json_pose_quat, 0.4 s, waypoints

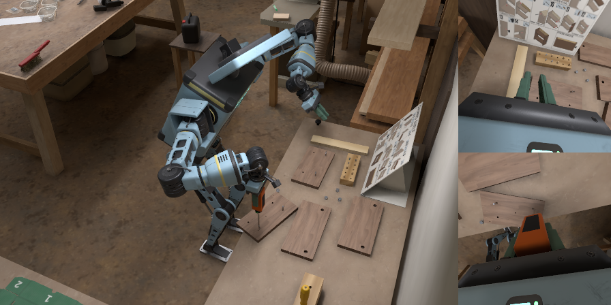R 408 -416 993, 2 -1 -100, 0 -100 1, 42. L 503 172 993, 71 0 -70, 1 -100 0, 18. Base. Camera 854 -1487 2312, -34 65 -68, 91 42 -5
{"right": {"position": [0.408, -0.416, 0.993], "rotation": [0.007, 1.000, 0.000, 0.008], "gripper": 0.042}, "left": {"position": [0.503, 0.172, 0.993], "rotation": [0.001, -0.922, -0.004, -0.386], "gripper": 0.018}, "base": [0.000, 0.000, 0.000]}

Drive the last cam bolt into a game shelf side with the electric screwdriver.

{"right": {"position": [0.408, -0.416, 0.985], "rotation": [0.001, 1.000, 0.000, 0.004], "gripper": 0.032}, "left": {"position": [0.504, 0.172, 0.993]}}
